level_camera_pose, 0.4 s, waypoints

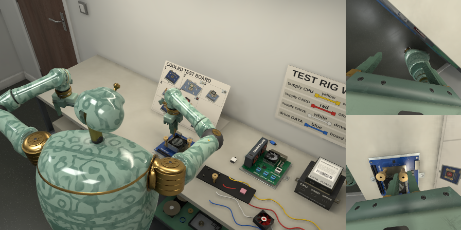R -11 1041 1124, 0 100 0, 54 0 84, 22. L -495 918 1104, 0 100 0, 96 0 -27, 110. Base. Camera 1981, -1 64 77, 100 2 0
R497760531500600500554500584022 L376729526500600500596500473110 B500500500

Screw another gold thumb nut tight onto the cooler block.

R497762531500600500554500584016
